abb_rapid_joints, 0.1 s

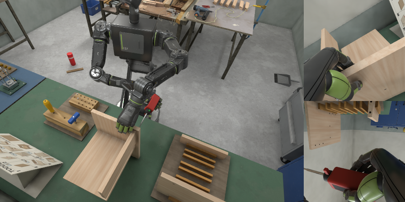R joints 57 -3 -92 85 -53 -50 -37, 508 221 1045, 74 16 65, 23 85 -48, 37, tips 16 18 124, 21 70 125, 4 70 125, -12 69 122, -28 68 109. L joints 103 23 -99 55 96 -52 24, 699 114 1085, 4 -19 -98, -97 22 -8, 11, tips 16 -34 123, 20 -60 125, 5 -60 125, -12 -61 122, -27 -61 110. Torso joints 416. Base. Camera 1086 289 1778, -63 -8 -77, -19 98 6
T_ROB_R: MoveAbsJ [57.3,-2.9,-91.8,84.6,-52.6,-50.0,-37.4], vmax, fine, tool0;
T_ROB_R: g_MoveTo 36.9;
T_ROB_R: Set_thumb [15.6,18.0,124.5];
T_ROB_R: Set_index [20.8,69.9,125.2];
T_ROB_R: Set_middle [4.1,69.9,125.4];
T_ROB_R: Set_ring [-12.0,69.4,121.8];
T_ROB_R: Set_little [-28.1,68.2,108.9];
T_ROB_L: MoveAbsJ [103.4,22.7,-99.0,54.7,96.2,-51.5,24.0], vmax, fine, tool0;
T_ROB_L: g_MoveTo 11.0;
T_ROB_L: Set_thumb [16.4,-34.3,122.6];
T_ROB_L: Set_index [20.2,-60.1,124.8];
T_ROB_L: Set_middle [5.2,-60.4,125.4];
T_ROB_L: Set_ring [-12.2,-60.7,121.6];
T_ROB_L: Set_little [-27.3,-60.7,109.6];
Set_torso [416.5];
Set_base [0.0,0.0,0.0];

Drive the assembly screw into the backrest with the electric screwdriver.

T_ROB_R: MoveAbsJ [57.4,-3.1,-91.7,84.2,-52.6,-49.8,-37.4], vmax, fine, tool0;
T_ROB_R: g_MoveTo 22.1;
T_ROB_R: Set_thumb [13.6,36.1,120.6];
T_ROB_R: Set_index [20.4,59.8,123.3];
T_ROB_R: Set_middle [4.4,64.9,124.2];
T_ROB_R: Set_ring [-12.1,66.8,120.6];
T_ROB_R: Set_little [-28.0,67.2,108.8];
T_ROB_L: MoveAbsJ [102.8,22.7,-99.6,54.9,96.2,-52.1,23.9], vmax, fine, tool0;
T_ROB_L: g_MoveTo 0.3;
T_ROB_L: Set_thumb [22.5,-79.6,93.6];
T_ROB_L: Set_index [19.7,-32.5,111.3];
T_ROB_L: Set_middle [5.0,-45.0,118.6];
T_ROB_L: Set_ring [-11.7,-54.3,119.5];
T_ROB_L: Set_little [-27.5,-56.4,108.6];
Set_base [-0.1,-0.1,0.0];
